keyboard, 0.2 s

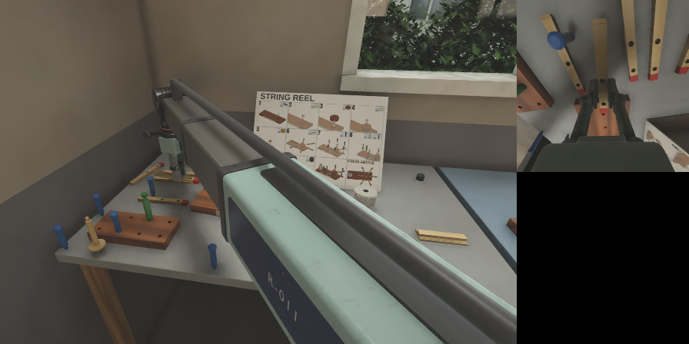R -239 429 744, 0 100 0, 34 0 94, 15. Base. Camera 494, 0 49 87, 100 0 0

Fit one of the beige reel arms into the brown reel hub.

> d38 r15 s37 e16 x7
